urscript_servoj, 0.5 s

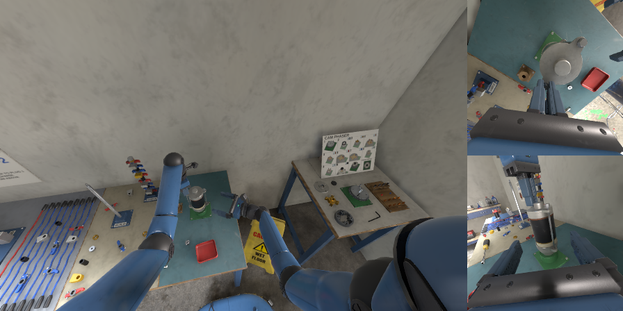R joints 0 6 66 95 -60 72, 559 -24 162, 50 86 -9, 87 -50 0, 94. L joints -8 33 74 0 -107 124, 616 138 221, 0 0 -100, -90 -43 0, 9. Torso joints 790. Base. Camera 111 -15 939, 70 -13 -70, -18 -98 0
servoj([-0.0001, 0.1104, 1.1440, 1.6518, -1.0437, 1.2538]) # right
rq_move(0) # right
servoj([-0.1443, 0.5674, 1.2978, -0.0004, -1.8633, 2.1613]) # left
rq_move(231) # left
set_torso([0.790])
set_base([0.000, 0.000, 0.0000])

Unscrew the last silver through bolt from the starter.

servoj([-0.1446, 0.5659, 1.3026, -0.0005, -1.8675, 2.8892]) # left
rq_move(198) # left
set_base([0.000, 0.000, -0.0001])
